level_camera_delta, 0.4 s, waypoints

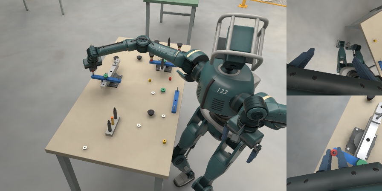R -332 909 1265, -20 87 46, 92 0 40, 17. L 350 722 512, 0 100 0, -53 0 85, 110. Base. Camera 1065, 0 67 74, 100 -1 0

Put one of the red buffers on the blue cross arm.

R500531501500500500483 B500500500
